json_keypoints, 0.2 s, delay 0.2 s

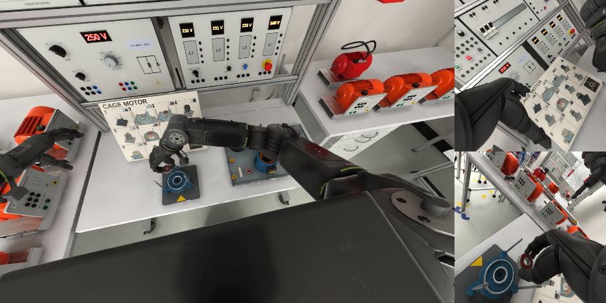R 388 162 202, 0 0 -100, -7 100 0, 26, tips 13 19 104, 20 58 105, 5 58 105, -9 35 47, -18 35 43. L 429 382 337, 38 -18 -91, -82 38 -42, 81, tips 13 10 103, 18 -89 104, 3 -90 105, -11 -90 102, -24 -88 86. Base. Camera 118 -11 720, 49 -10 -87, -20 -98 0
{"right": {"points": [388.8, 162.4, 322.2, 390.1, 139.2, 202.2, 386.7, 185.2, 202.1], "thumb": [12.8, 19.3, 104.3], "index": [19.6, 58.0, 105.3], "middle": [5.1, 58.0, 105.4], "ring": [-8.8, 35.2, 47.0], "little": [-18.3, 34.7, 43.0]}, "left": {"points": [383.9, 403.0, 446.1, 388.0, 400.9, 316.1, 470.9, 362.6, 358.2], "thumb": [12.7, 10.3, 103.3], "index": [17.7, -89.0, 104.3], "middle": [3.3, -89.5, 105.3], "ring": [-10.6, -90.1, 102.1], "little": [-23.6, -87.9, 85.7]}, "base": [0.0, 0.0, 0.000]}

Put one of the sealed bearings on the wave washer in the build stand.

{"right": {"points": [390.6, 161.2, 288.7, 391.5, 145.4, 168.7, 389.2, 177.0, 168.8], "thumb": [12.9, 30.5, 102.1], "index": [18.8, 52.4, 104.2], "middle": [5.1, 52.4, 103.9], "ring": [-8.9, 35.3, 46.6], "little": [-17.9, 34.3, 43.1]}, "left": {"points": [384.0, 403.0, 446.1, 388.0, 401.0, 316.1, 471.0, 362.8, 358.1], "thumb": [12.6, 10.3, 103.3]}, "base": [-0.2, 0.1, 0.000]}
